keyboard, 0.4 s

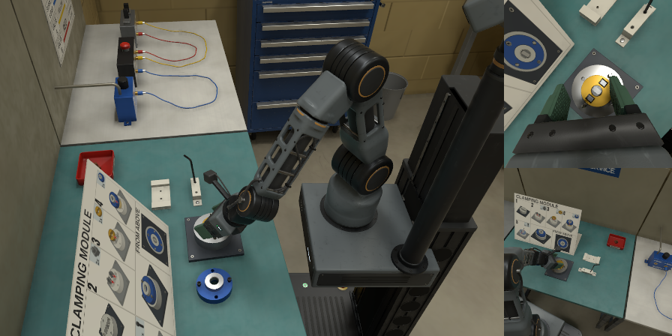R -66 824 686, -57 75 34, 51 -1 86, 66. Base. Camera 903, 3 68 73, 100 -4 0

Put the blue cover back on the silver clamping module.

> d8 f8 s93 e1 z3
